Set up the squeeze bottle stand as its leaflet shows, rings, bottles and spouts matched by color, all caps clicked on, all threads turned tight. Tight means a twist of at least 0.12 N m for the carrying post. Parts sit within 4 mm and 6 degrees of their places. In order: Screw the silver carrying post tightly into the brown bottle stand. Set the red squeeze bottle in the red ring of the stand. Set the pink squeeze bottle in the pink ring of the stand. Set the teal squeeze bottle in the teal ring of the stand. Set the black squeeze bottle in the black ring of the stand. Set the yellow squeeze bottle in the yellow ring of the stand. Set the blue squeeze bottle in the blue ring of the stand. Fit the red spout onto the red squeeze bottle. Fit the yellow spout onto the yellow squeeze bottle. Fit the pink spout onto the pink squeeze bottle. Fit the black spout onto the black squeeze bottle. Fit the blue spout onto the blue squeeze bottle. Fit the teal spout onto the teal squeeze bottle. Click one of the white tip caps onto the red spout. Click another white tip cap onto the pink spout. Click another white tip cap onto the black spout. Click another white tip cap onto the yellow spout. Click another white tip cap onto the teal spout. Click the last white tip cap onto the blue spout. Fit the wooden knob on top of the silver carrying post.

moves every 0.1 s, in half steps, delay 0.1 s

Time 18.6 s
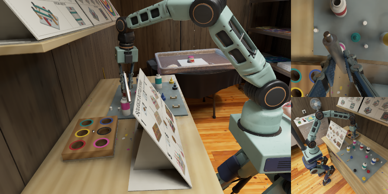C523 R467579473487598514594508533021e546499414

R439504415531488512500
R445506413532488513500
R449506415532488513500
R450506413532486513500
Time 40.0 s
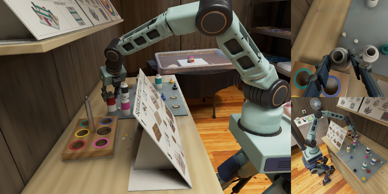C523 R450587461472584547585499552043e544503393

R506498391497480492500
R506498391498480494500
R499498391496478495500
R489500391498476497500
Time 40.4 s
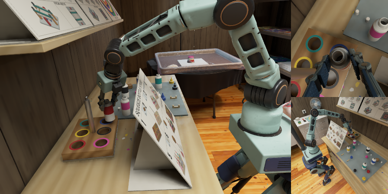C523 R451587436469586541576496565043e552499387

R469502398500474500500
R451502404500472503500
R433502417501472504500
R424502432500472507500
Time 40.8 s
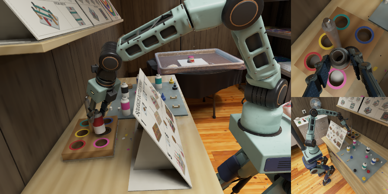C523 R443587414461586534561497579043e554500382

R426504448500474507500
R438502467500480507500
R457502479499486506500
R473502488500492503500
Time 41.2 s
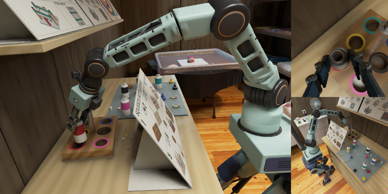C523 R428587404452583527547498588043e547505382

R488500497
R496500498500498503500
hold
hold
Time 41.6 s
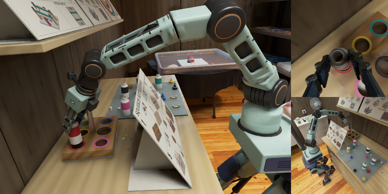C523 R426588403450583526545499590043e545506382

R500508500
R501518502
R500526500
R500526500
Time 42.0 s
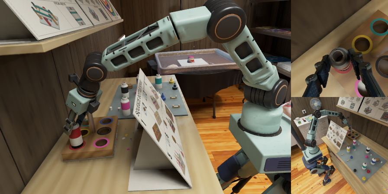C523 R426590403450583526544499590043e545507382

R500530500500500497500
R500534500
R500530500
R501520502
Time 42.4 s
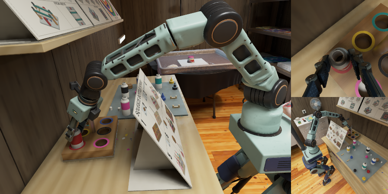C523 R426597403451583526544498590043e543509381

hold
R500504500
hold
hold
R500500500500500500510
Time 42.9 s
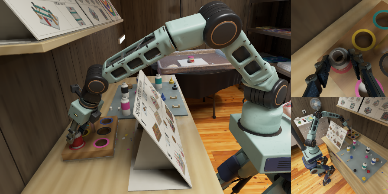C523 R426599403451583526544498590043e542510381

hold
hold
hold
R502492499
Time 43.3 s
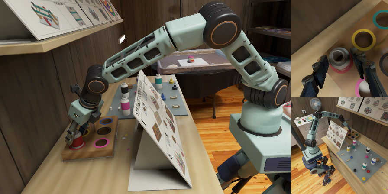C523 R426599403451583526544498590053e542510381

R506480498
R515464496
R524446499500504500500e530476497
R539442516496512498507e539470499
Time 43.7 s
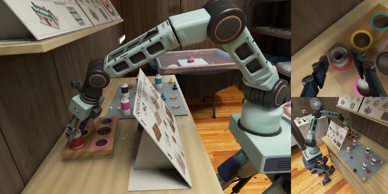C523 R428593402451583526545499589053e545507381

R560452540495522496500e542466506
R573470565494530495500
R576484578494536492500
R571496585494538492500
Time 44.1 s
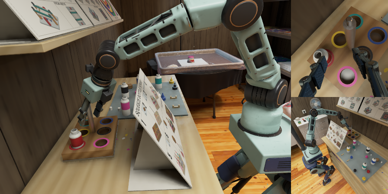C523 R442584413458585531560501580060e554500382

R561502589494538495500
R552504596494538495500
R543504598494538495500
R533504598494538495500
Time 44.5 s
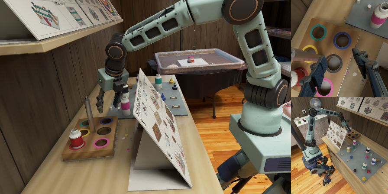C523 R455584433471589536580502560060e557497386

R529504598494538495500
R526506598495536496500
R525504596495536496500
R522504586496532498500
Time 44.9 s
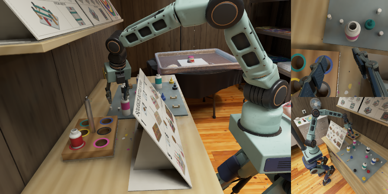C523 R461585455485591538594501534060e550499392

R518504571496528498500
R515502554497522500500
R509500536499512498500
R503500518500506500500
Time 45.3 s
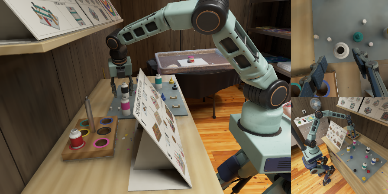C523 R465586469493593537599501516060e543503399

hold
hold
hold
R500514503
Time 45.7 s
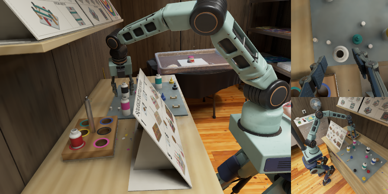C523 R465586471494593537599501514060e542503400

R500532507500500497500
R500550510
R500556510
R500544507
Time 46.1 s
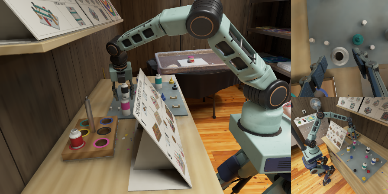C523 R465594472495593537599499514060e540506400

R499528506
R500512503
hold
hold
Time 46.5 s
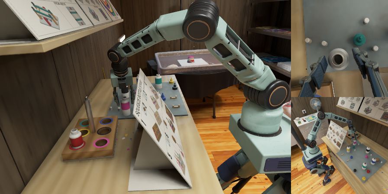C523 R465599473495593537599500514060e538508401

R500500500500500500481
hold
hold
hold
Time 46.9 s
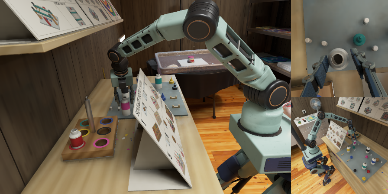C523 R465599473495593537599500514046e538508401

hold
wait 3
R499488498
R498474494
R495458476500494500500e516488485
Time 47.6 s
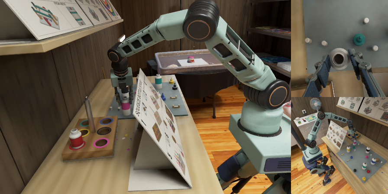C523 R465599473495593537599500514043e538507401

R490450453500488500500
R482456426500482500500
R479468411500478500500
R475484404502474499500
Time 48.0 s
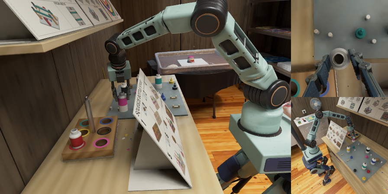C523 R463589463492593537598500522043e543504396

R476494401502474499500
R476498401499474498500
R474498402499474498500
R473500400500474500500
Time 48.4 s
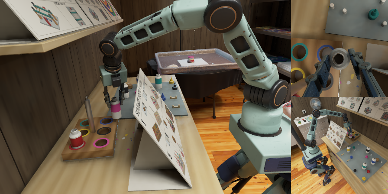C523 R457586441485593535591499541043e549501390

R475504399500474500500
R475504404500476500500
R475504409499476498500
R480502423499480498500
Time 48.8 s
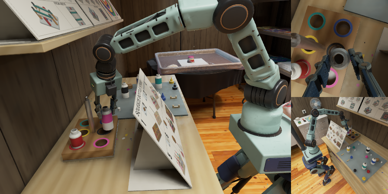C523 R452587420479592532582499558043e551502384

R486502441500484500500
R490502460500488500500
R494502475500494500500
hold
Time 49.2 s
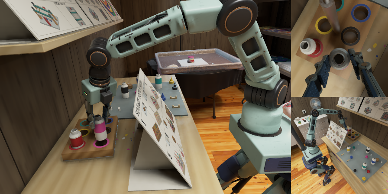C523 R448587406476593529573498568043e551503381

hold
R500500500
hold
R500502500
R500510500500498500500
